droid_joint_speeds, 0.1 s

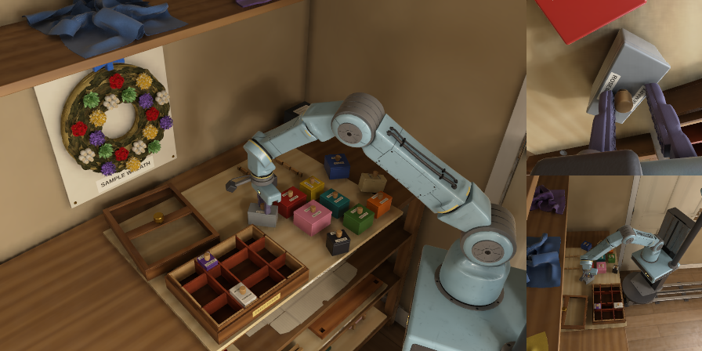R joints -2 50 -14 83 -1 57 98, 653 -67 77, 0 0 -100, -77 64 0, 28. Torso joints 531. Camera 243 956 1015, 29 -74 -60, -93 -37 0

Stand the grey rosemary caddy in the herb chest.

[0.00, 0.00, 0.00, 0.00, 0.00, 0.00, 0.00, 1.00, 0.000]
